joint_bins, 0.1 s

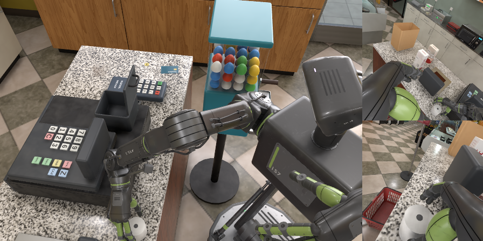R joints 119 -5 148 92 95 75 64, 517 -210 60, -9 36 -93, 73 66 18, 77, tips 15 1 124, 24 93 125, 6 92 125, -10 40 66, -21 39 59. L joints 133 46 -59 109 102 -89 117, 339 79 533, 19 -80 -57, -95 -29 9, 96, tips 15 12 123, 21 -106 124, 4 -106 125, -13 -107 122, -28 -104 102. Torso joints 408. Camera 595 151 1019, -36 -51 -78, -81 59 0

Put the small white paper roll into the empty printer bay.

125 128 128 127 130 128 127 203 128 128 128 128 128 128 128 128 128 128 128 128 128 128 128 128 128 128 128 128 128 128 255 128 128 128 128 128 128 128 128 128 128 128 128 128 128 128 128
